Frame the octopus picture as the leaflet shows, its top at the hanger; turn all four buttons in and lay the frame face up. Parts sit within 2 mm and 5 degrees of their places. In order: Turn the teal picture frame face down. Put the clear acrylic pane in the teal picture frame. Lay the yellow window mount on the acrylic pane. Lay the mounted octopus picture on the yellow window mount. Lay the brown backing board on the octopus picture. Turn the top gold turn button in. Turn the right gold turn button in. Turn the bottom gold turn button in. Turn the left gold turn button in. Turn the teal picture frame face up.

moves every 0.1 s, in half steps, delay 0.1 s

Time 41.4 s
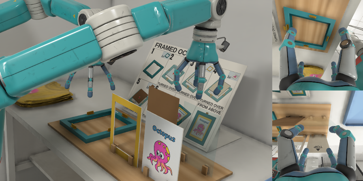C519 R548580473500600500491500400079t500450623i543500623m500543623r457500623e493539427 L473608530499600500503500400126t500573623i573500623m500427623r427500623e418546575

R515516513t500509500i488500500m500488500r512500500 L533564529500524498500
R512514512t500509500i488500500m500488500r512500500 L525548521500520498500
R508506506t500510500i489500500m500489500r511500500 L512526512
Rt500512500i494500500m500494500r506500500
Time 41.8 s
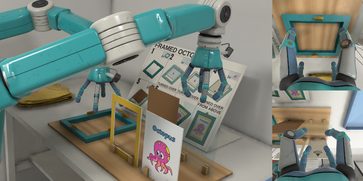C519 R551583475500600500491500400055t500461623i530500623m500530623r470500623e494542432 L478618534500600500491500400126t500573623i573500623m500427623r427500623e420554576

Rt500512500i496500500m500496500r504500500 L500496500502500500500
Rt500503499i495500498m500495498r505500498
Rt500511496i481500492m500480492r520500492 L498496498500500500500
R498498498t500505500i495500500m500495500r505500500 L498500498
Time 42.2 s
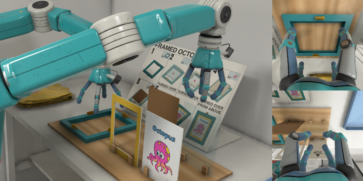C519 R551583475500600500491500400034t500472621i519500620m500519620r481500620e494542432 L478618534500600500491500400126t500573623i573500623m500427623r427500623e420554576

R500508498t500503501m500498502r502500502 L498516498
R502520498t500501502i503500504m500502504r498500504 L500534498
R504530496502502500500t500503501i498500502m500498502r502500502 L502548500
R504534496t500505500m500495500r505500500 L502556500
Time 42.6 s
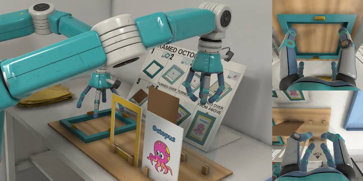C519 R552588475500600500490500400030t500475623i520500624m500519624r481500624e495544430 L478626534500600500491500400126t500573623i573500623m500427623r427500623e421558576

R500532496t500505500i495500500m500494500r506500500 L500550498
R498524498t500505500i494500500m500494500r506500500 L498540500
R498516498t500505500i494500500m500494500r506500500 L498528500
R500512500t500505500i494500500m500494500r506500500 L500520498500498500500
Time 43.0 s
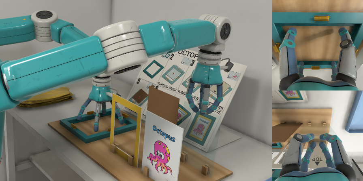C519 R552594475500600500490500401018t500481623i514500624m500513624r487500624e496546428 L478635533500600500491500400126t500573623i573500623m500427623r427500623e422563576

Rt500505500i494500499m500494499r506500499 L500508500500484500500
Rt500505500i494500499m500494499r506500499 L498500500500470500500
Rt500505500i494500500m500494500r506500500 L498496500500462498500
Rt500505500i499500500m500496500r504500500 L498494500500456498500
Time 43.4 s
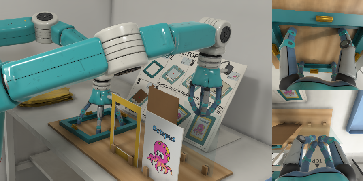C519 R552595475500600500490500400009t500487623i510500624m500509624r491500624e496546428 L478636533500600500510500401126t500571624i573500623m500429624r427500623e423564576

Rt500505500m500500499r500500499 L498494500500434500500t500502499m500497499e502486494
Rt500505500 L500494498500408500500
R498498498t500502499i494500497m500494497r506500497 L500496498500398500500t500503499m500496498
Rt500505496i487500494m500487494r513500494 L498496500498396500500m500495498
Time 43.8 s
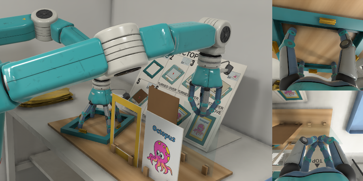C519 R552595475500600500490501400005t500491624i510500624m500509624r491500624e496546428 L478635533500600500565500424126t500571624i573500623m500430624r427500623e423561575

Rt500509494i482500490m500481490r519500490 L498498500498394500500
Rt500511493i481500489m500480488r520500488 L498498500500394500500t500503499m500493497
Rt500510494 L500496498500396500500m500493497e503482486
Rm500482489r518500489 L500496498500394500500t500504498
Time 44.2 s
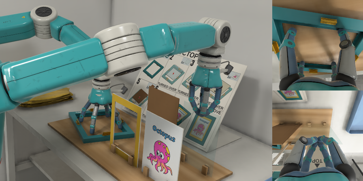C519 R552595475500600500490500400001t500492622i508500623m500507623r493500623e496546428 L478635534500600500600500493126t500571624i573500623m500430624r427500623e423557573

Rt500509495 L498498500500394502500m500492497
Ri483501490 L498500498498394502500m500496498
L498498498498396500500
L498498500500398500500t500505498
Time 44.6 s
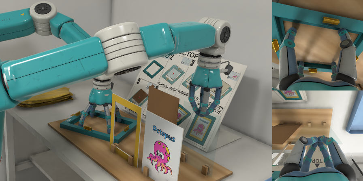C519 R552595475500600500490500400002t500492622i508500623m500507624r493500624e496546428 L478636533500600500576500565126t500571623i573500623m500429624r427500623e423554571

L498496500500402500500e499478484
L498498500500412500500m500494498
L500498498500428500500
L500496498500442500500t500505498m500493497
